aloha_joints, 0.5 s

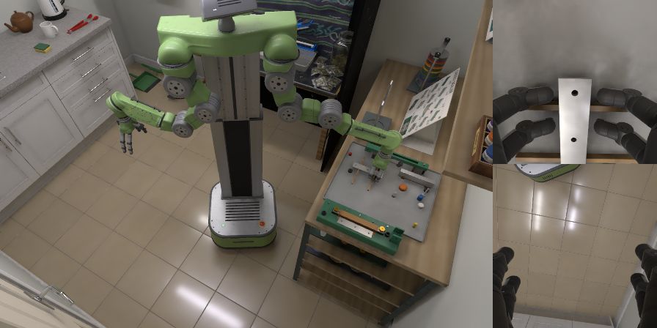R joints 101 -34 69 80 114 155 32, 21 -513 144, 0 0 -100, 95 -31 0, 126, tips 18 -74 147, 18 74 147, -18 74 147, -18 -74 147. L joints 78 17 56 2 26 -89 96, 183 693 10, 0 0 -100, 85 -52 0, 40, tips 18 28 130, 18 -28 130, -18 -28 131, -18 28 131. Torso joints 787. Base. Camera 1136 77 1341, -62 -2 -79, 2 100 -4
[1.369, 0.301, 0.970, 0.033, 0.461, -1.555, 1.681, 0.32, 0.018, 0.028, 0.130, 0.018, -0.028, 0.130, -0.018, -0.028, 0.131, -0.018, 0.028, 0.131, 1.757, -0.600, 1.210, 1.400, 1.997, 2.698, 0.550, 1.00, 0.018, -0.074, 0.147, 0.018, 0.074, 0.147, -0.018, 0.074, 0.147, -0.018, -0.074, 0.147, 0.787, 0.000, 0.000, 0.000]

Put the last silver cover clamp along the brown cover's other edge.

[1.369, 0.301, 0.967, 0.034, 0.459, -1.551, 1.680, 0.18, 0.018, 0.018, 0.130, 0.018, -0.022, 0.130, -0.018, -0.023, 0.131, -0.018, 0.022, 0.131, 1.757, -0.600, 1.210, 1.401, 1.997, 2.698, 0.551, 1.00, 0.018, -0.074, 0.147, 0.018, 0.074, 0.147, -0.018, 0.074, 0.147, -0.018, -0.074, 0.147, 0.787, 0.000, 0.000, 0.000]
